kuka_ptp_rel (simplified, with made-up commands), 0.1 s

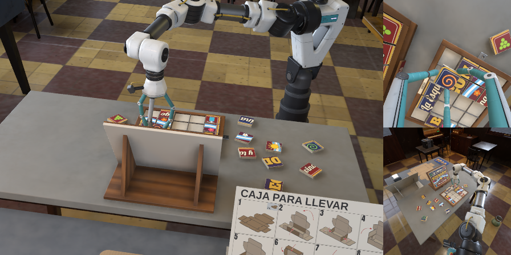R joints 61 108 -72 60 -73 82 -14, 244 -818 54, 0 1 -100, -84 55 1, 56, tips 0 -32 198, 31 17 199, -31 17 199. Torso joints 283. Base. Camera 1506 -1296 936, -75 37 -54, 41 91 6

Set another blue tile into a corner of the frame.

PTP_REL {A1 -0.15, A2 -0.39, A3 -0.33, A4 -1.17, A5 0.14, A6 -0.56, A7 -1.46}
GRIP(41.1)
